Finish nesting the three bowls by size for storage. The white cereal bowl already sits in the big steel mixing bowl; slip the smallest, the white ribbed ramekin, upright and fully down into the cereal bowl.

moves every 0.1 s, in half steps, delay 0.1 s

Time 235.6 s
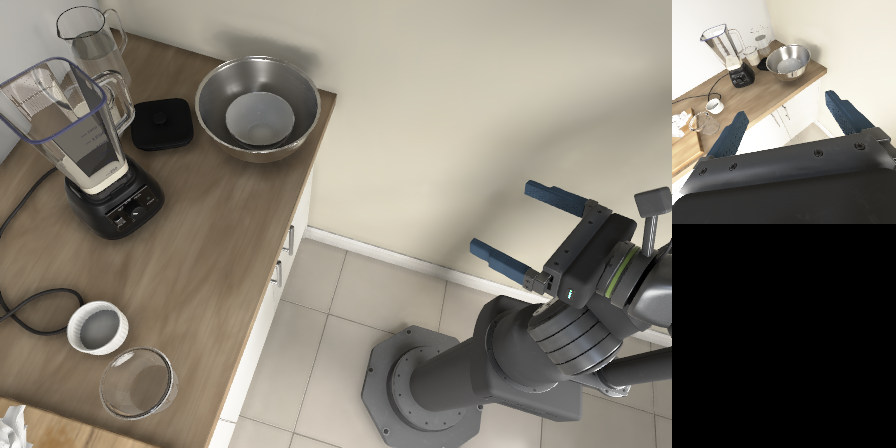C563 R563617313437542565571497570110

hold
R491504498
R478512494502500498500
R455524491503500495500
R436536486505498493500
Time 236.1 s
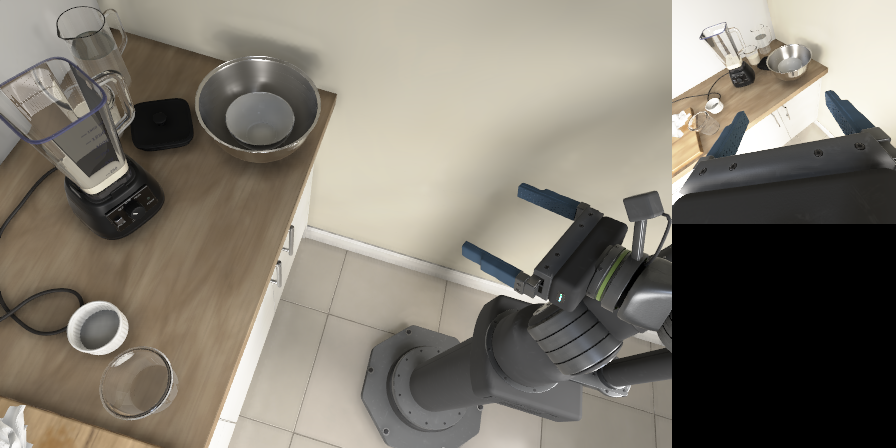C563 R560619312437542566571496570110

R417546484504496491500
R405554485504496491500
R399556486504494491500
R398558488504492491500
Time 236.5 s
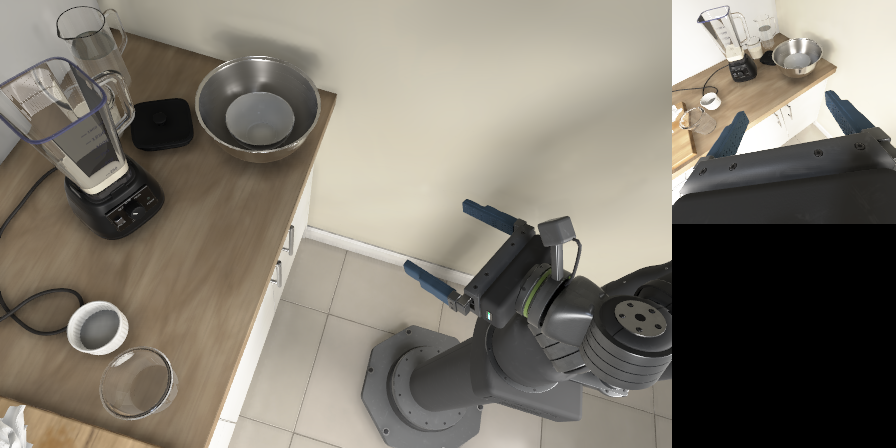C563 R540630309439544566569488572110

R400556490504490491500
R396558490502488491500
R396558492503486493500
R399558494503484493500
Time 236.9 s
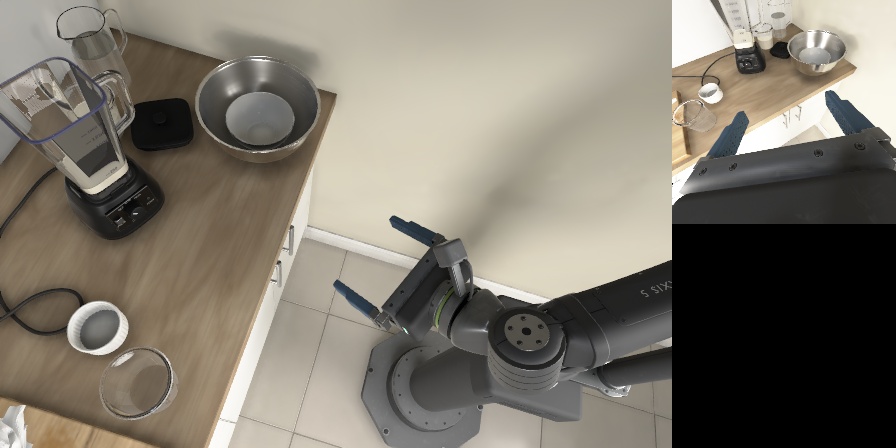C563 R521641307438546563563482576110

R397560496501480496500
R396562501501476496500
R401560504502472498500
R399562504500466498500
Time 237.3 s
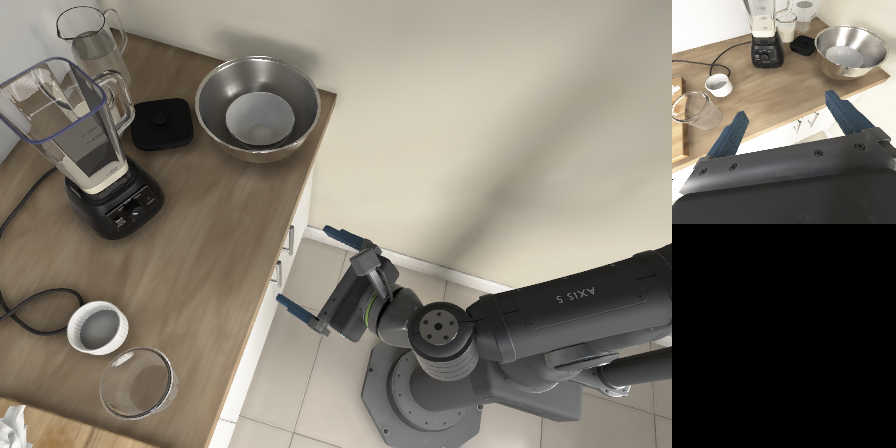C563 R497655307430548552549479585110

R405556505498462500500
R411548504498460500500
R421538502498460498500
R423536501497458496500
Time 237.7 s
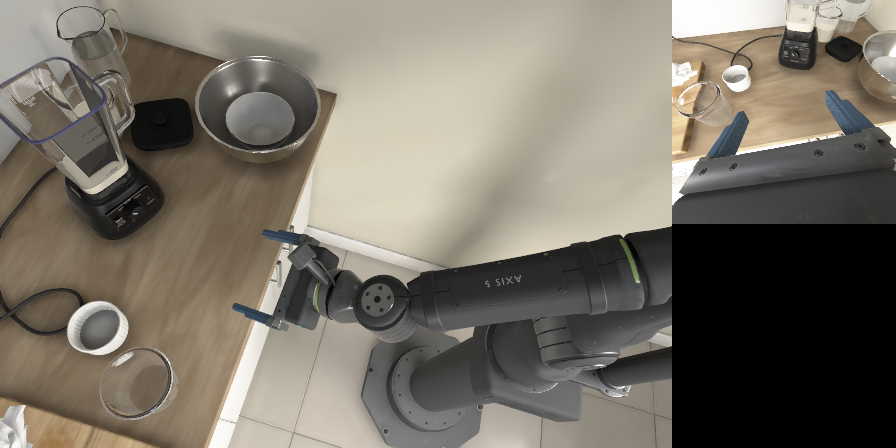C563 R481665308420549534527479594110

R423532503497458496500
R419530504497460495500
R418532506498460490500
R416532509497462486500
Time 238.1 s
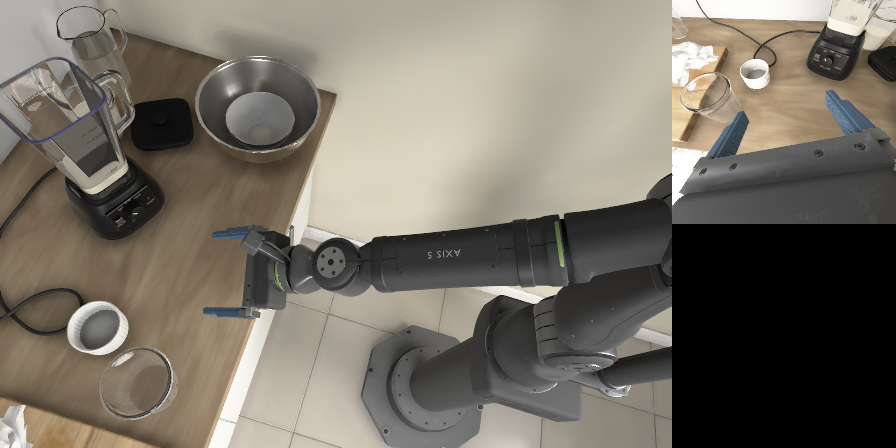C563 R465672309416553509499481598110

R413536512498464482500
R415536511498464482500
R414538507498464480500
R416534501500466480500
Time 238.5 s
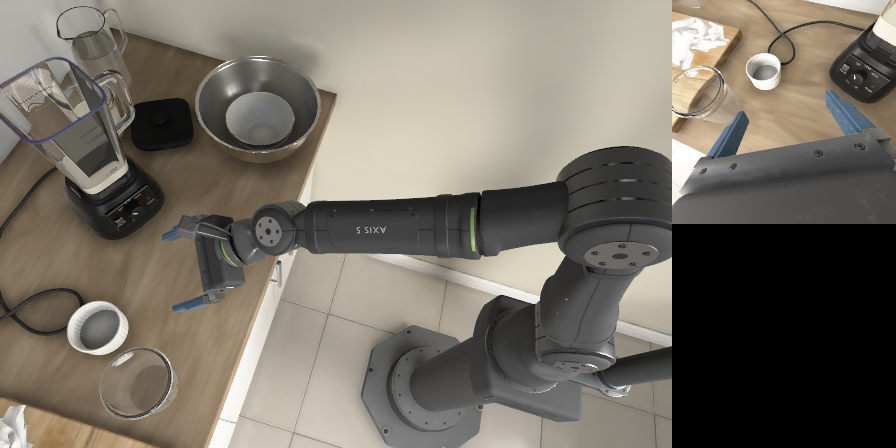C563 R445681311425565485468485594110

R416532490500466480500
R425528481498466480500
R431528471496466480500
R435528460496466482500
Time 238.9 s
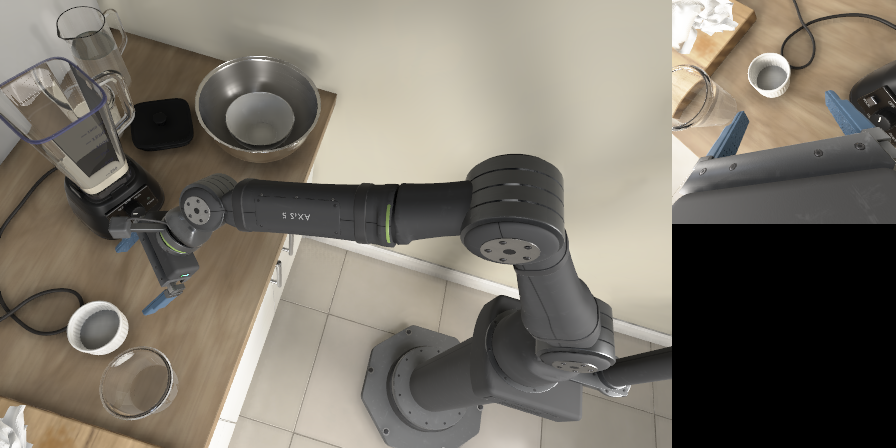C563 R431686309440574470447491584110

R443532452497470484500
R453536450498476488500
R466532462499484494500
R477526476500492498500
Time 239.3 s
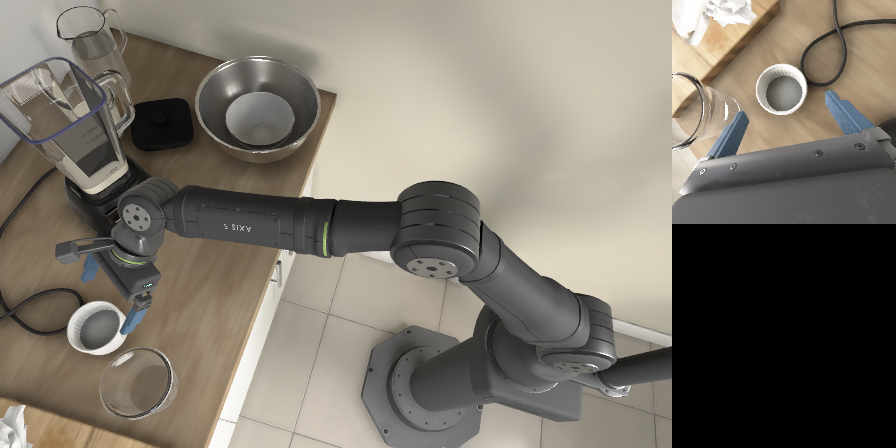C563 R420693299455579458431499572110

R489516486
hold
hold
hold
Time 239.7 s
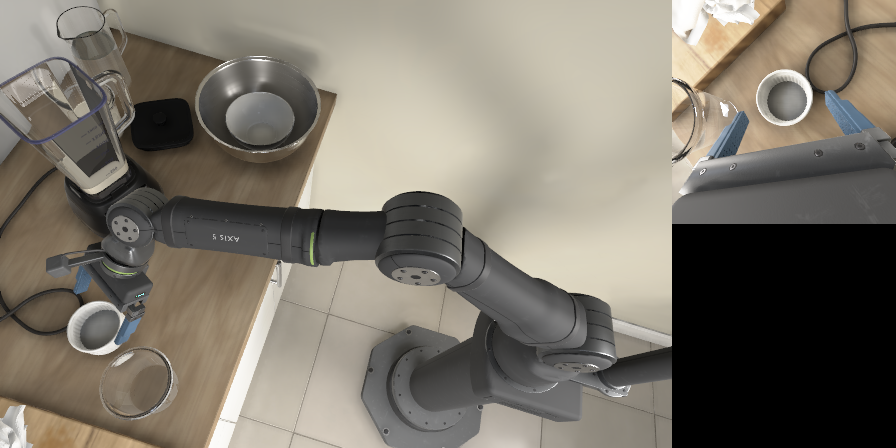C563 R417696297457579457429500571110

hold
R495506497
R492512491498500500500
R487522484
R484526483
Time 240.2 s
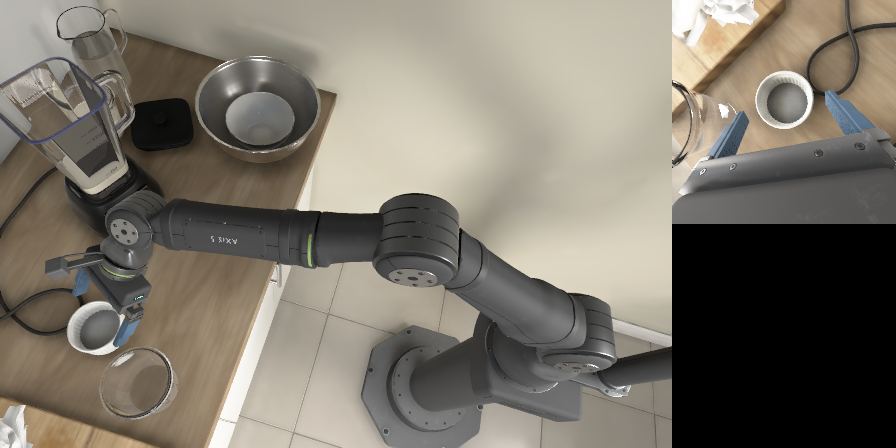C563 R416698296456579456429500571110

R484528483
R489522486
R492516489
R494508493
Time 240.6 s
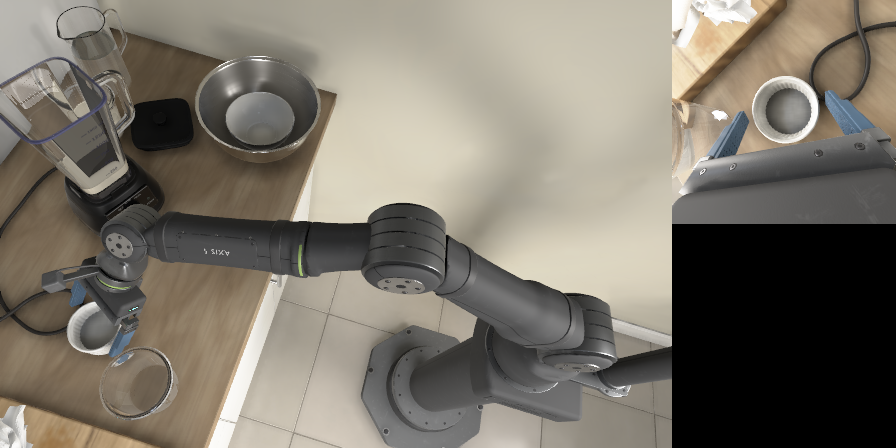C563 R414703292456579456429500571110

R497504496
hold
hold
R500502500500500500469
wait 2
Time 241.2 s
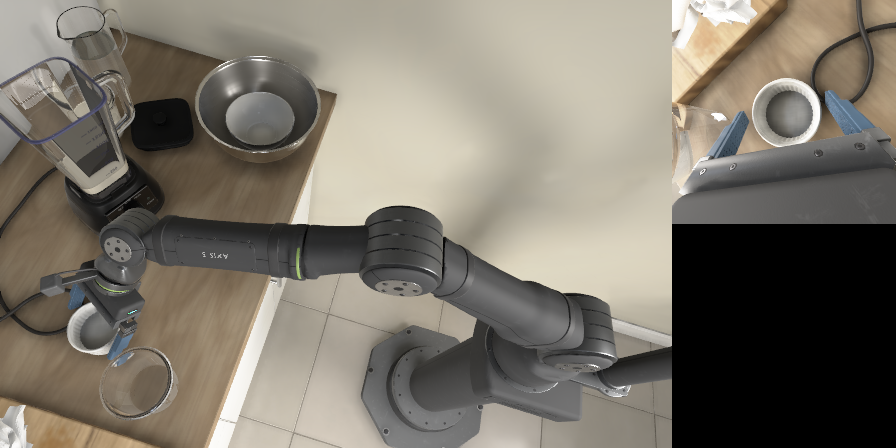C563 R413704292456579456429500571110

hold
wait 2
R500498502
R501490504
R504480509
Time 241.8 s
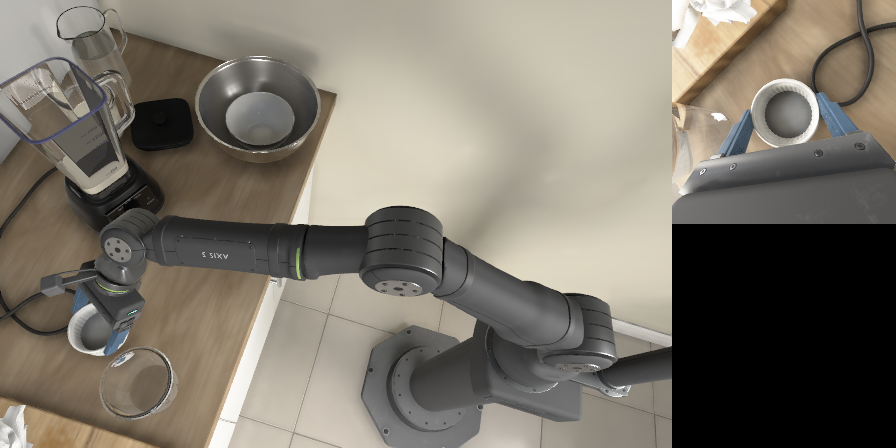C563 R413704292456579456429500571088

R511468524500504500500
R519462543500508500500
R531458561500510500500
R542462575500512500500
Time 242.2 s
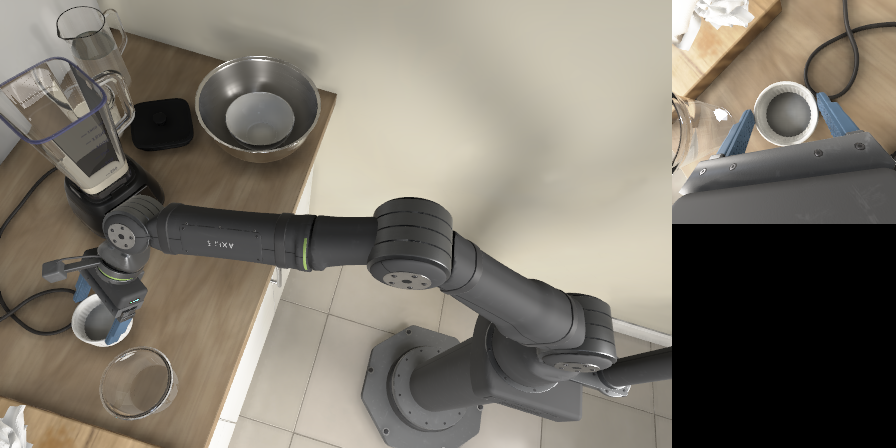C563 R416697298455579458432500573089

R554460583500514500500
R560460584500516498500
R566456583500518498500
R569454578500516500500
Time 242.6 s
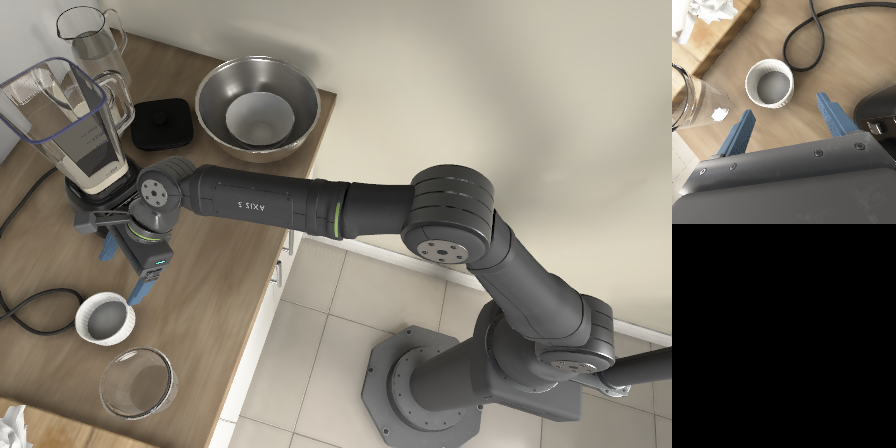C563 R426690313451578462439500579089

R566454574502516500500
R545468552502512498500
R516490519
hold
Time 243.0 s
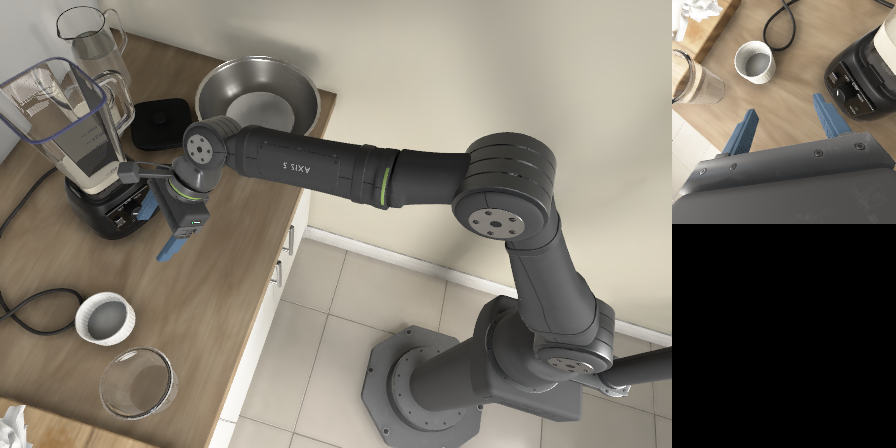C563 R438681328447578468448500586079

hold
R496502491500500500531
R490504480500498500500
R482508461500496502500
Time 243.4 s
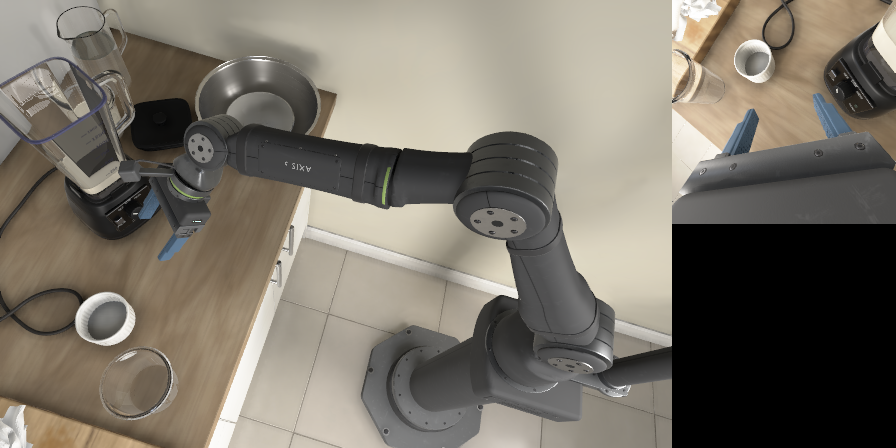C563 R438682327447579468449500586079

R473512446500494502500
R461518430500494500500
R454524424500492500500
R454530424500492500500
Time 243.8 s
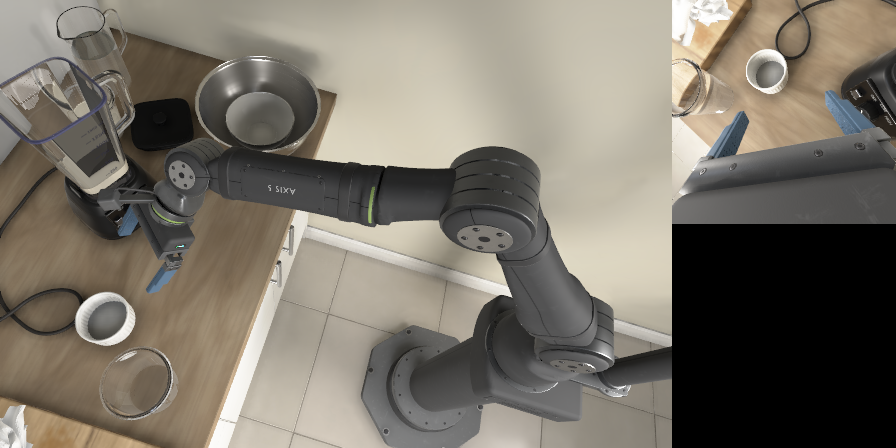C563 R431684315448579466445500584110

R458536433500494500500
R463540446500496500500
R470538463
R479532478500498500500
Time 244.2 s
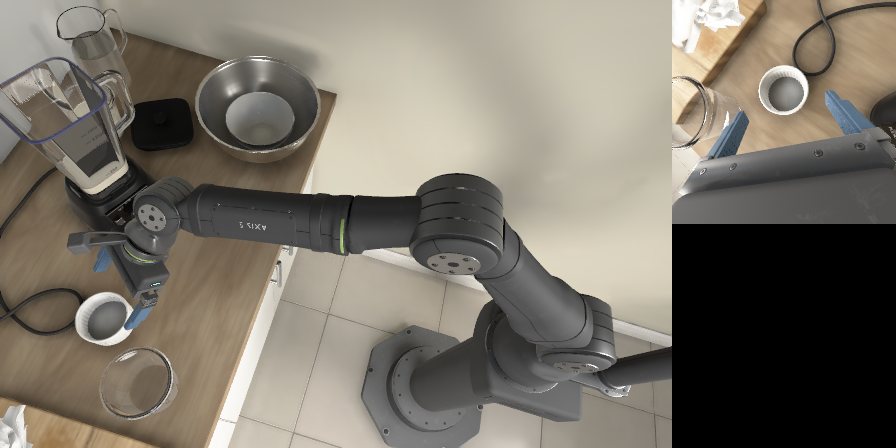C563 R422693302450579464441500581110

R487520488
R493510497
hold
R500500500
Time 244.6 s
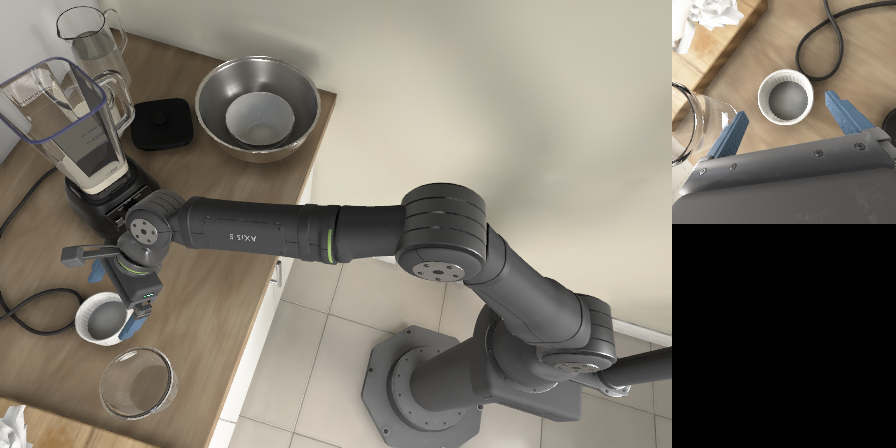C563 R421696300450579464441500581110

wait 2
R495506497
R491512494
R485522489
R481528486
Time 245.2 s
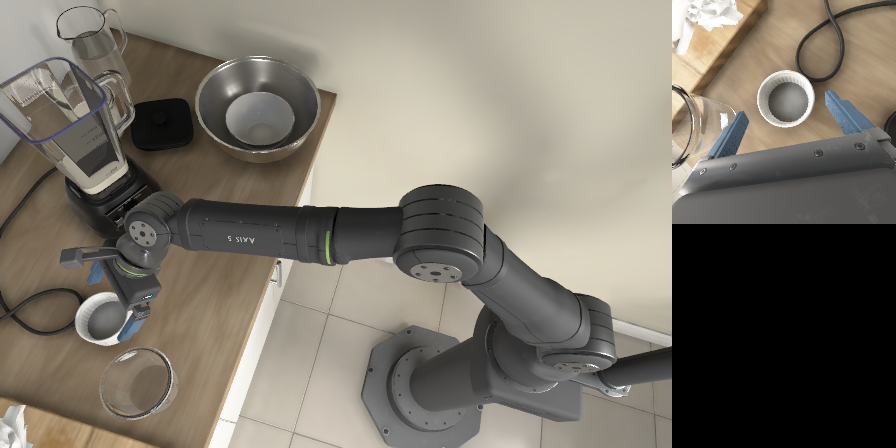C563 R420697299450579464441500581110

R481530486
R485524489
R490516492
R493510495
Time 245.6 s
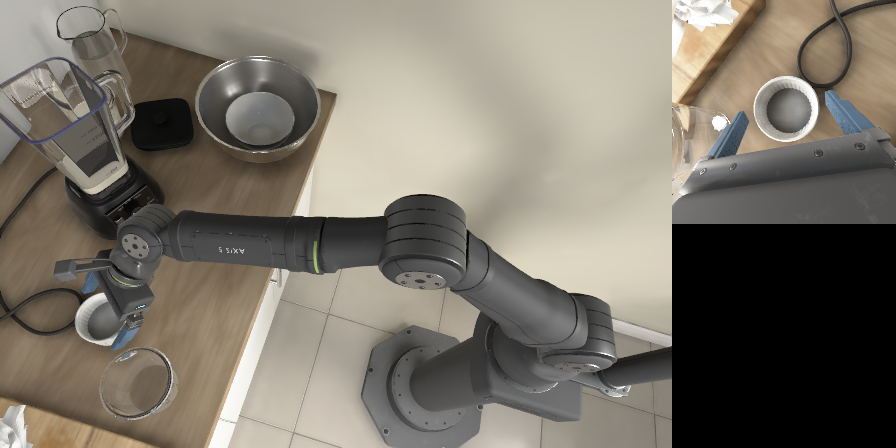C563 R416703296451579464441500581110

hold
hold
R500500500
hold
R500500500500500500469
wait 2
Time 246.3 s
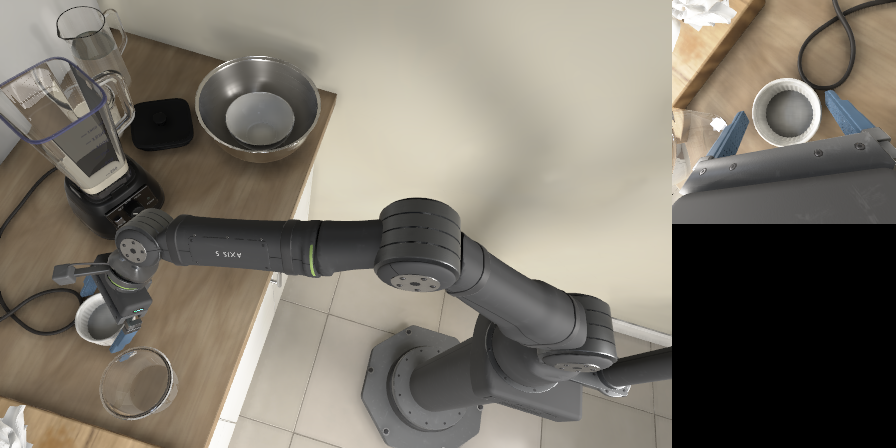C563 R415704296450579464441500581110

hold
hold
hold
hold
R500492502
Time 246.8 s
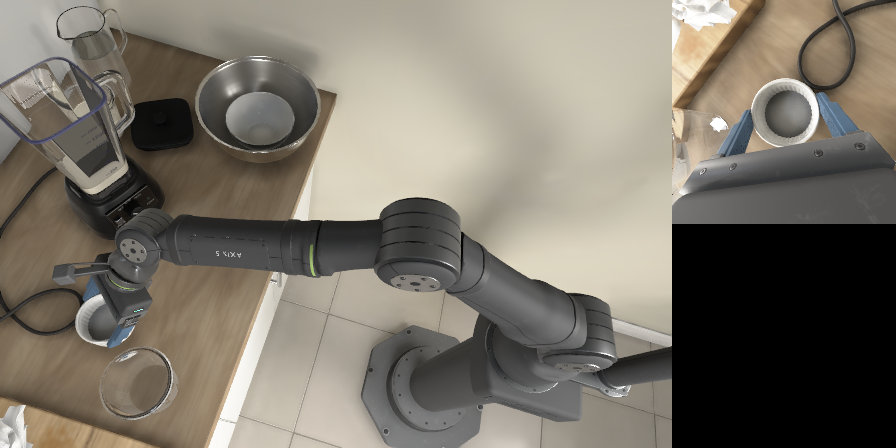C563 R415704296450579464441500581089

R504482507500502500500
R513468522
R522462536500504500500
R536458556500508500500
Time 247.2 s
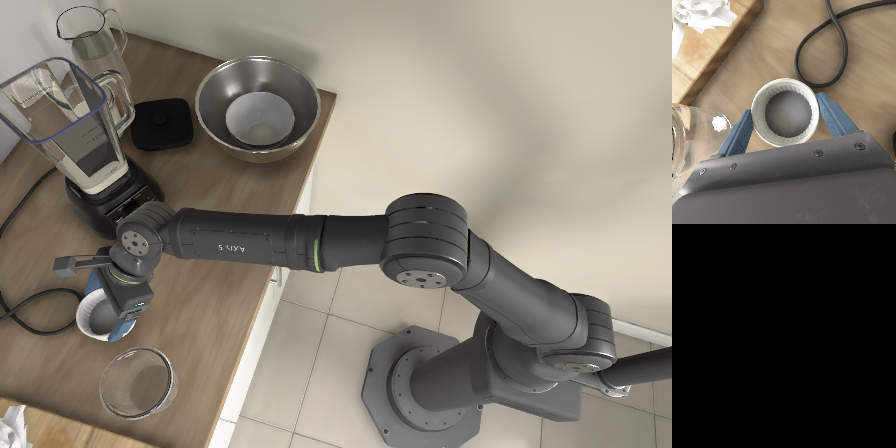C563 R417699300450579465442500582089

R546460568500510500500
R557458578500510500500
R563460581500510500500
R567460580500512500500
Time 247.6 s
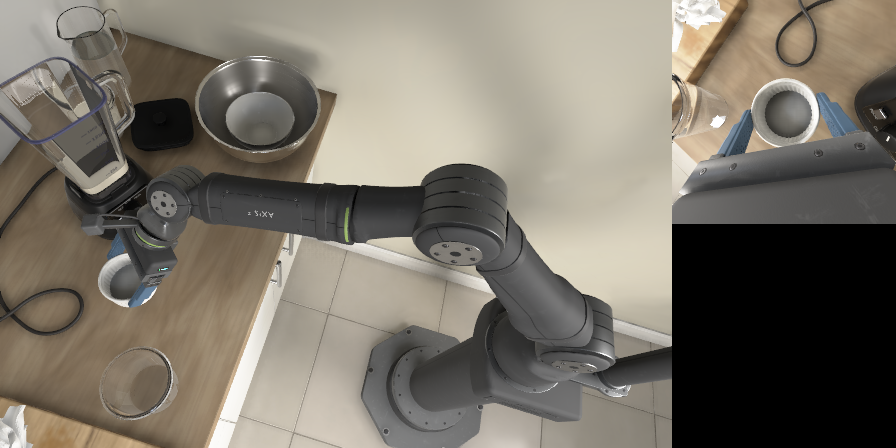C563 R427691313447579468448500585089

R567460578500514500500
R565456579500516500500
R562454583500516498500
R554456585500518498500
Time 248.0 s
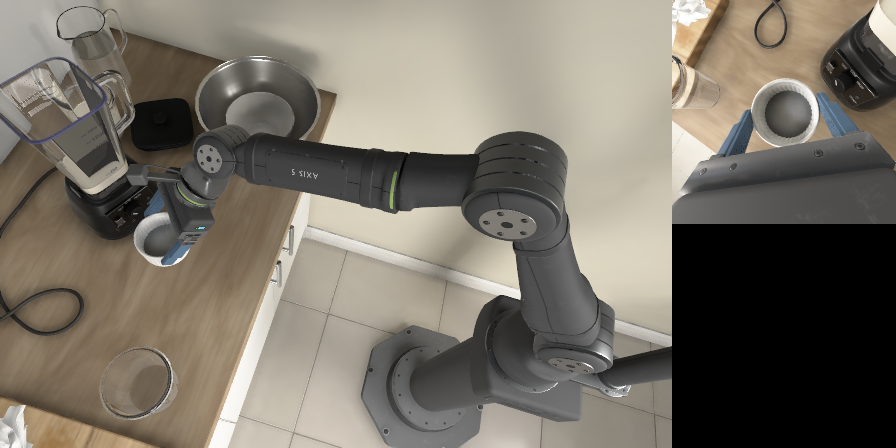C563 R441683330444578473457500590089

R551458592500520500500
R548458594500520500500
R546458595500520500500
R543456593500518500500
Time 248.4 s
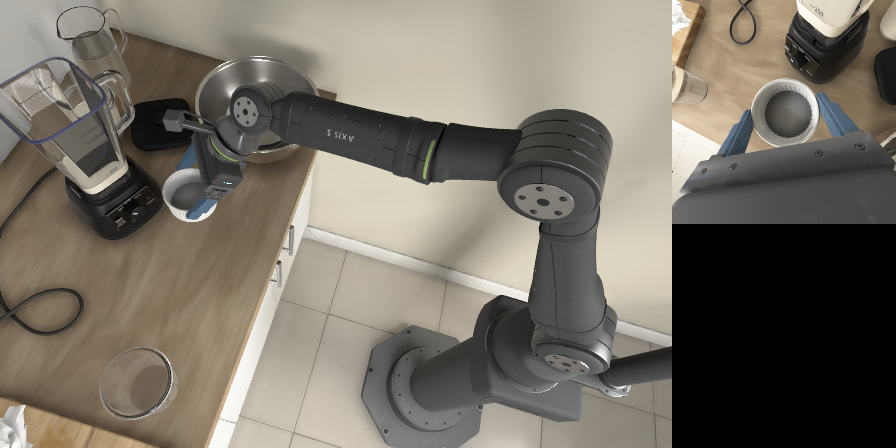C563 R451674349441579481470500595089

R546456597502518500500
R542460596502516500500
R544466597500516500500
R543482600500514500500
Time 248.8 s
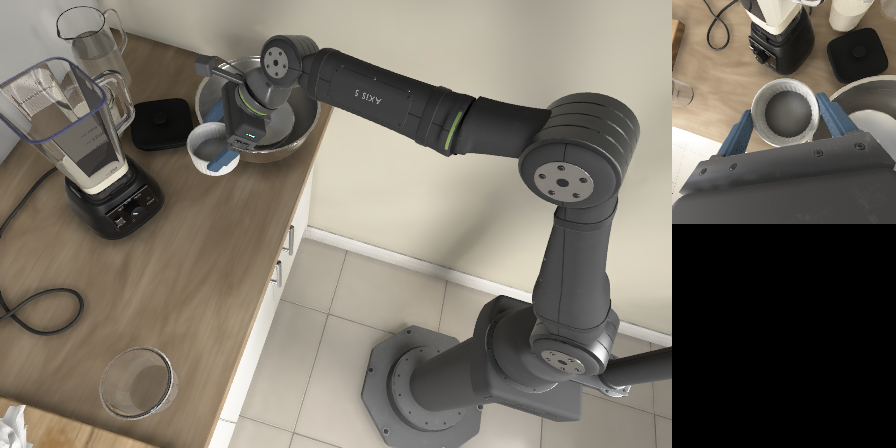C563 R462665372439579490483500599089

R541498602500512500500
R537522601500512500500
R536538597500514500500
R534552589500512500500
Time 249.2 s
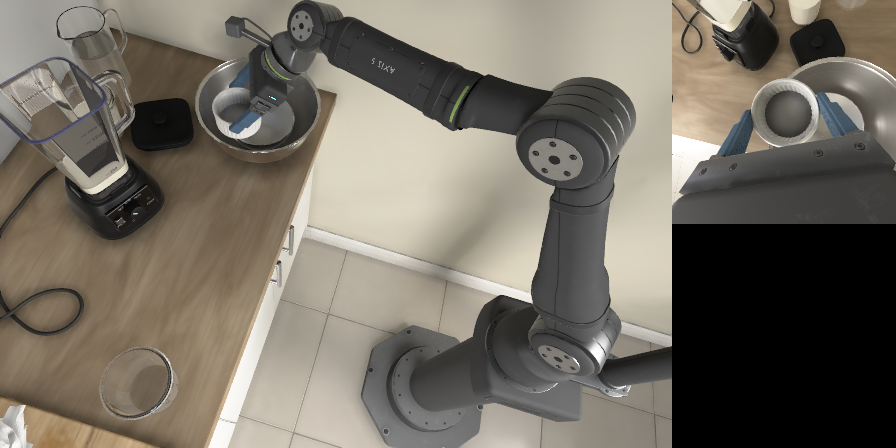C563 R470668393439579495493500600089

R530558580500510500500
R525560564500510500500
R519552545
R513542526502504500500
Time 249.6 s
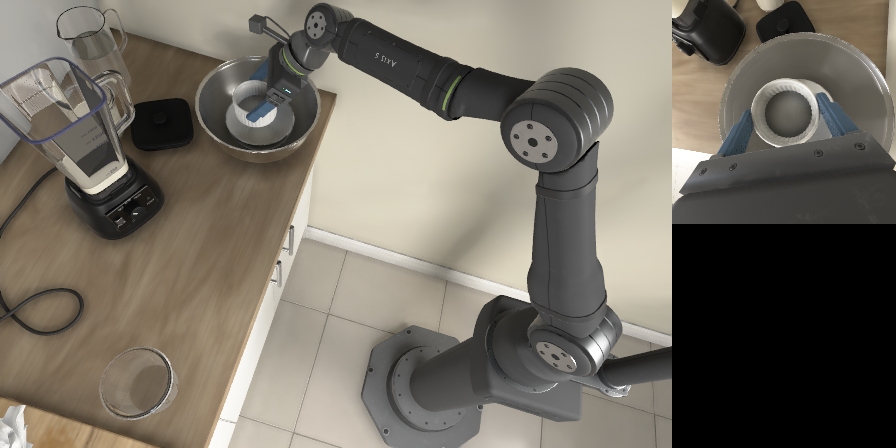C563 R475680406438579499499500600089

R509528514
R502514502500502500500
hold
hold
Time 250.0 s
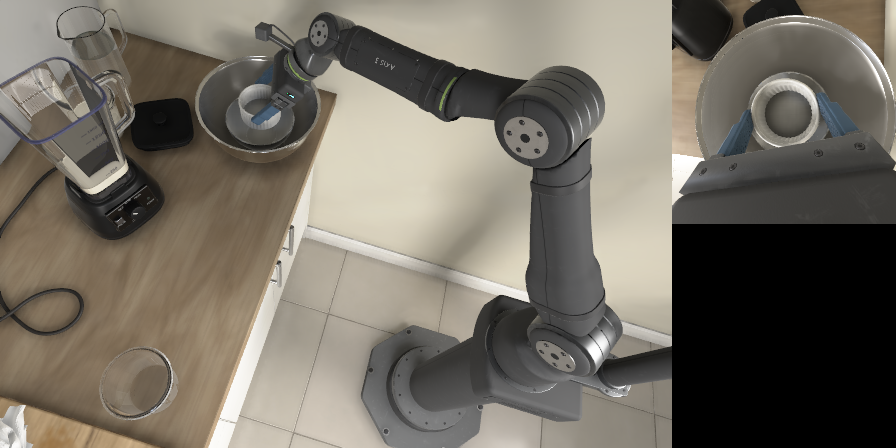C563 R476684408438579500500500600089

R500498500
R500500500
R498510498
R497524496
R497544496
R500554498500498502500
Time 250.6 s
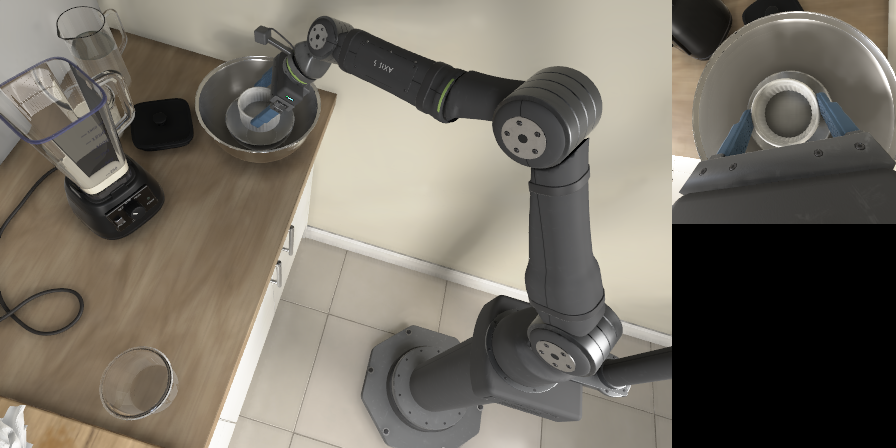C563 R476687408438579500500500600089

R500552498
R500538500
R500524500
R502518500
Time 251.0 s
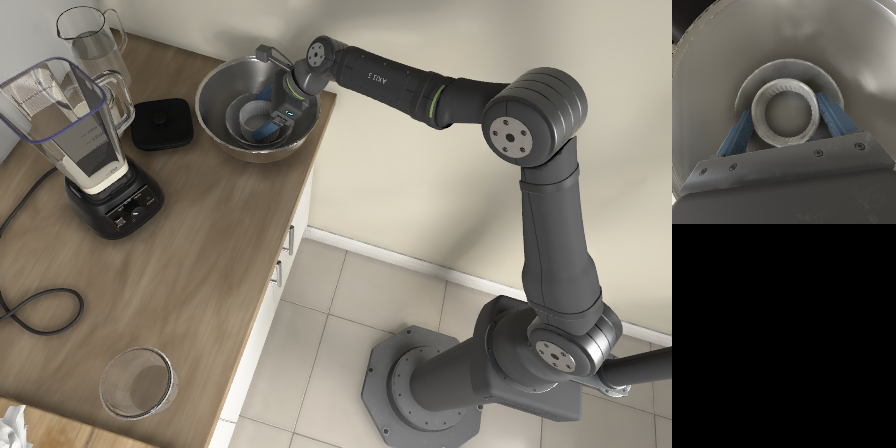C563 R475697408438578499499500600089

R502508500
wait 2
R498500500500500500510
R498500500500500500508
hold
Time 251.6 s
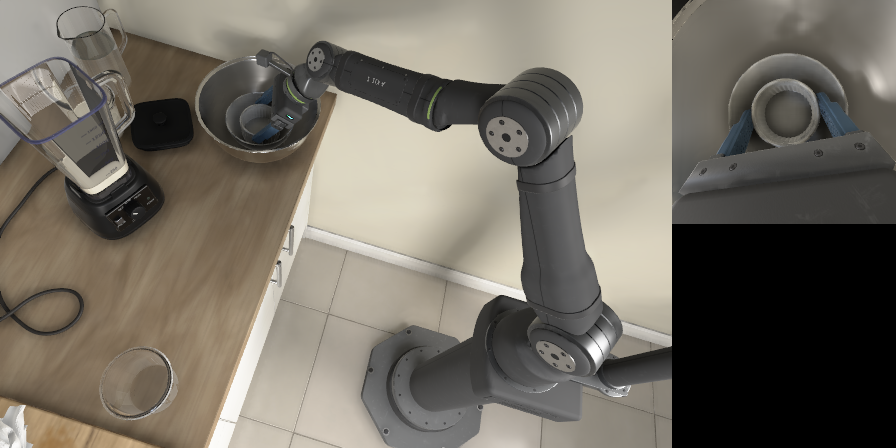C563 R476699408438578499499500600089

hold
hold
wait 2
R502494500
R504486499
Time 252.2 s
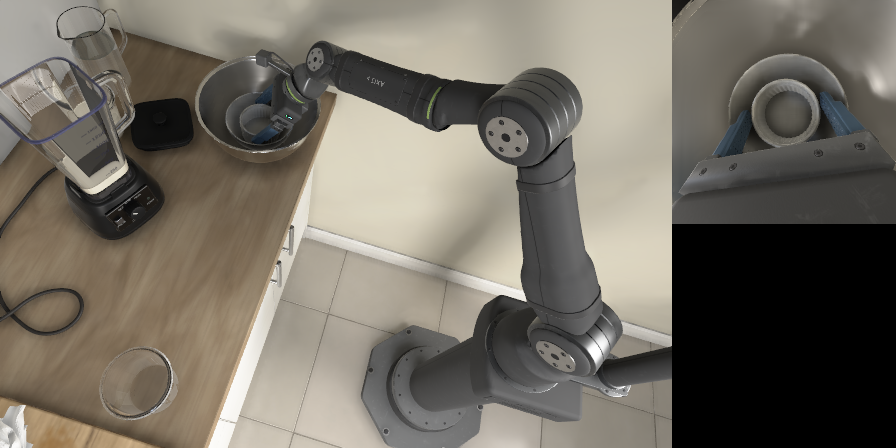C563 R475699408438578499499500600097

R506474499
R508464500
R514448499500500502500
R518436500501500504513
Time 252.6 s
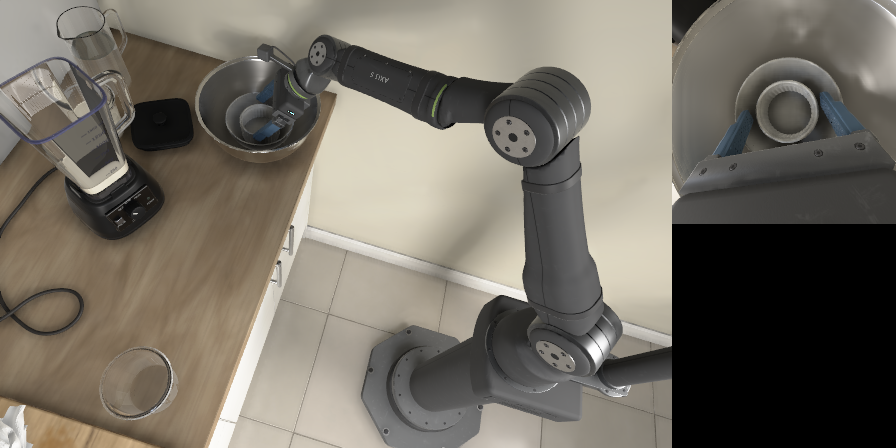C563 R477694408438578499499500600097

R524422497502500508500
R532414498502498510500
R542412498502498512500
R551418500500500512500
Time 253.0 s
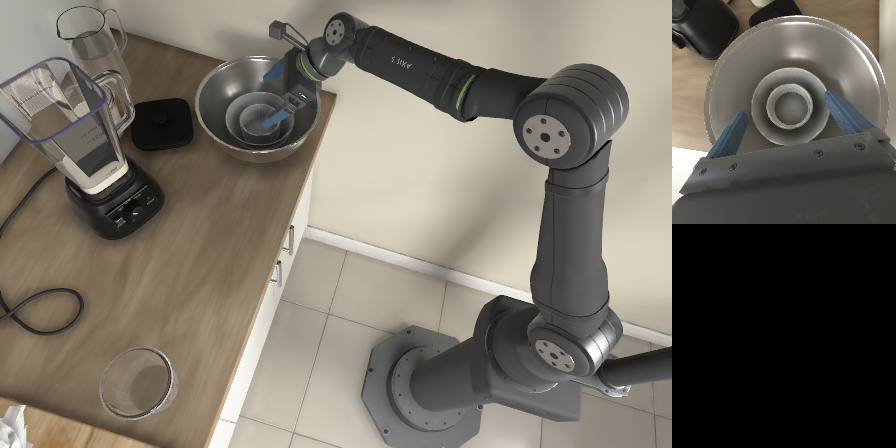C563 R482678407434575500499499600110

R562426504498500513500
R566442505498500511500
R562454506498500511500
R551464502498500511500
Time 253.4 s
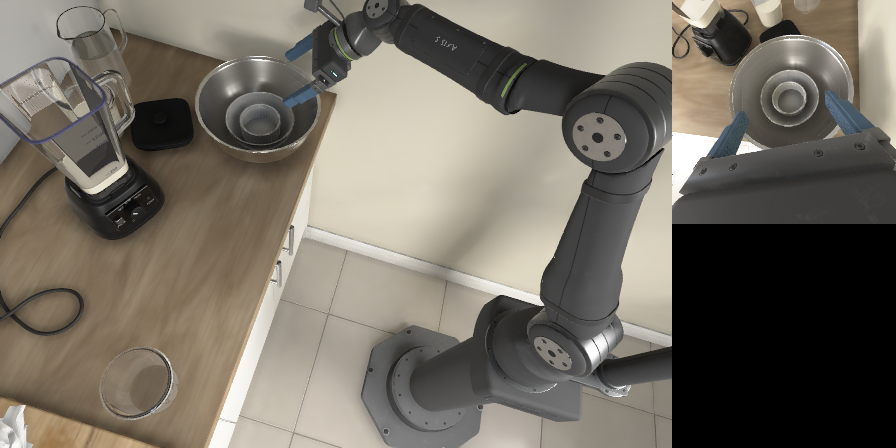C563 R496662408427568500499499600110

R535476501
R522482498499500504500
R510492498
hold
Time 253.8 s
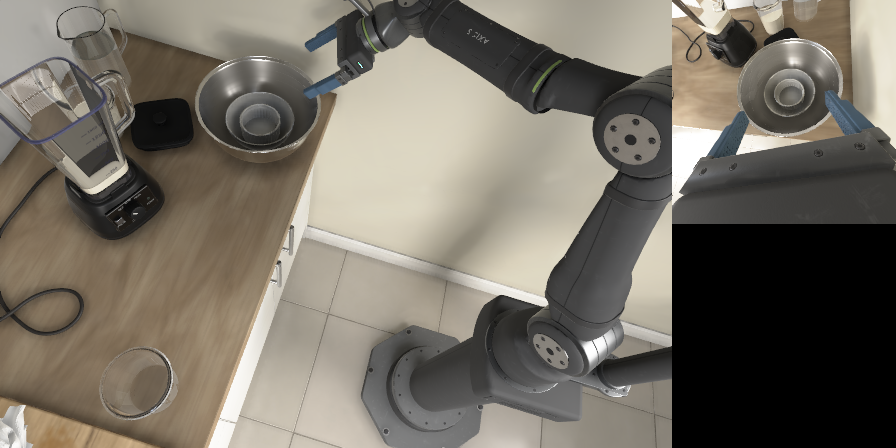C563 R502657408424565499499500600110

hold
hold
hold
hold
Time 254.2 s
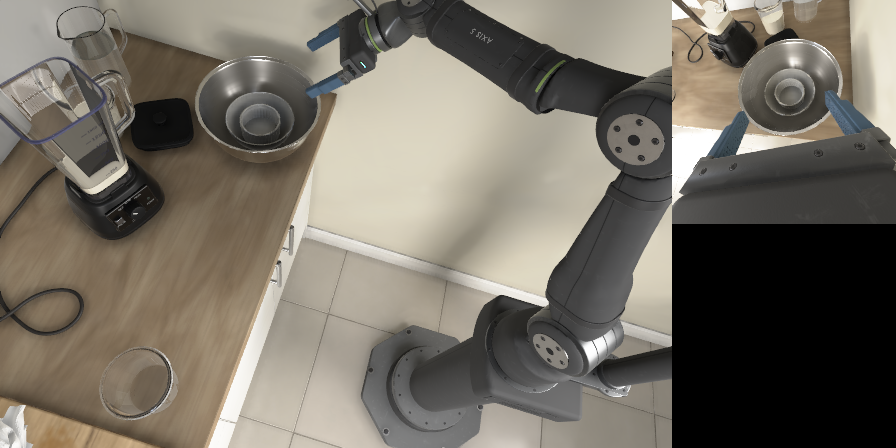C563 R503657408424565499499500600110

hold
hold
hold
hold
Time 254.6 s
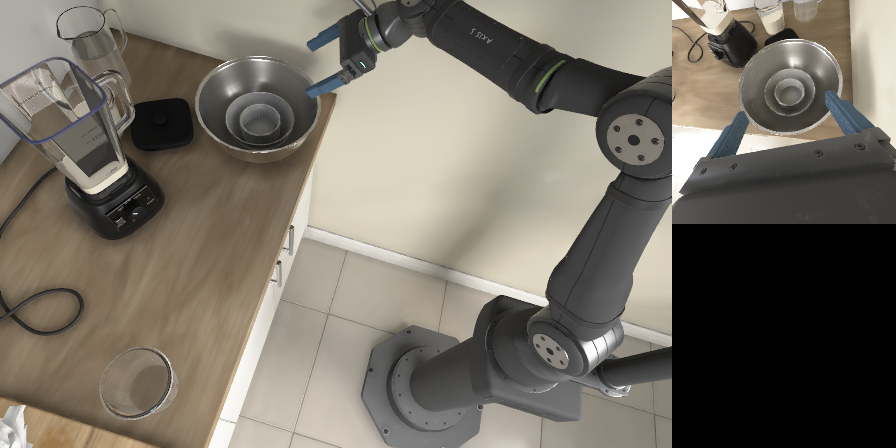C563 R503657408424565499499500600110

done
